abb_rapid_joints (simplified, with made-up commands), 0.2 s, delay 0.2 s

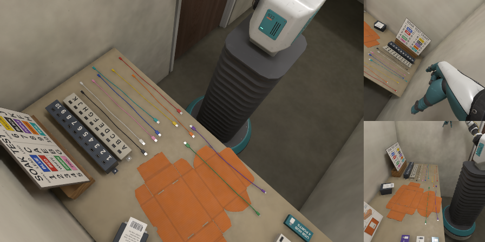R joints 40 106 90 106 -93 0, 302 -582 1444, 0 0 -100, 100 0 0, 72, tips 15 -12 123, 15 105 124, 6 44 74, -10 40 66, -21 39 59. Torso joints 458. Base. Camera 924 157 2041, -37 -19 -91, -65 75 11
MoveAbsJ [40.4,106.1,89.9,106.0,-93.4,-0.2], v10, fine, tool0;
g_MoveTo 71.8;
Set_thumb [15.1,-12.3,123.0];
Set_index [15.2,105.4,123.7];
Set_middle [6.0,43.6,74.3];
Set_ring [-9.9,40.2,66.3];
Set_little [-21.3,39.0,59.3];
Set_torso [457.9];
Set_base [0.0,0.0,0.0];

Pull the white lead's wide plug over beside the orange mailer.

MoveAbsJ [38.1,108.0,91.6,107.9,-90.6,1.4], v50, fine, tool0;
g_MoveTo 68.5;
Set_thumb [15.1,-9.3,124.0];
Set_index [15.2,99.4,124.7];
Set_middle [6.3,43.4,74.1];
Set_ring [-9.9,40.4,66.2];
Set_little [-21.0,39.0,59.3];
